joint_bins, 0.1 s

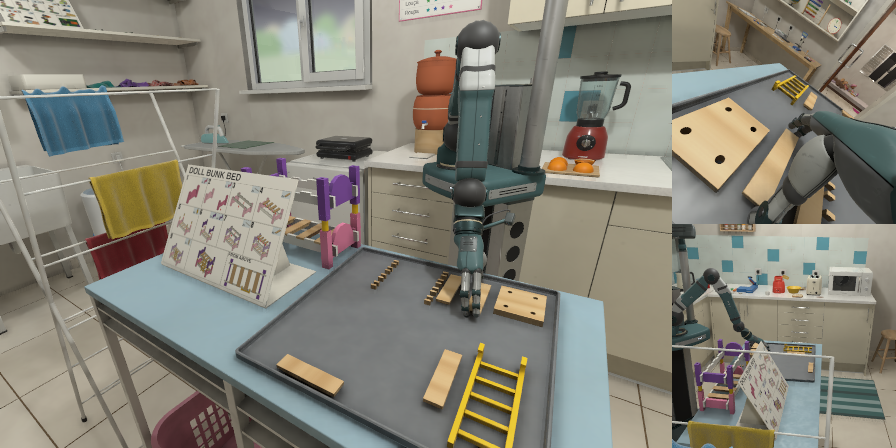R joints -54 39 123 -21 16, 343 431 16, -10 15 -98, 75 66 2, 96, tips 16 -17 119, 24 122 115, 4 114 121. Torso joints 637. Base. Camera 850 930 462, -32 -87 -37, -93 36 -4

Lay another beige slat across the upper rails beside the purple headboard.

128 128 128 128 128 255 128 128 128 128 130 127 128 128 128 128 128 128 128
